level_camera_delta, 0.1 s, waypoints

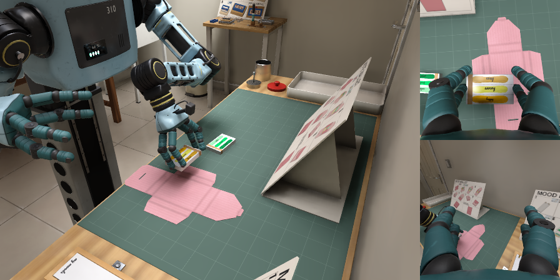R -223 246 431, 99 14 9, 9 3 -100, 112, tips 19 -66 131, 19 66 131, -19 66 131, -19 -66 131. L -64 466 652, 39 88 -26, -56 1 -83, 66, tips 19 44 132, 19 -39 133, -19 -50 132, -19 50 132. Base. Camera 552, -1 55 84, 100 1 0

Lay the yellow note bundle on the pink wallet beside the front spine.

R500500500500500500500 L472511461499500501501t500500500i500500500m500512501r500488501 B500499500
